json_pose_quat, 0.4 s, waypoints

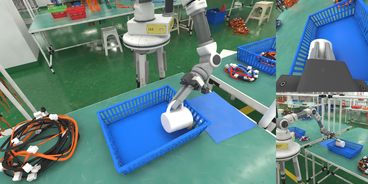R 606 290 114, 80 -46 -40, -60 -63 -48, 14. Camera 1003 325 510, -71 -31 -64, -33 94 -8
{"arm": {"position": [0.606, 0.290, 0.114], "rotation": [0.009, -0.717, 0.428, -0.550], "gripper": 0.014}}

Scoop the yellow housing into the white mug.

{"arm": {"position": [0.621, 0.273, 0.120], "rotation": [0.040, -0.773, 0.472, -0.422], "gripper": 0.000}}
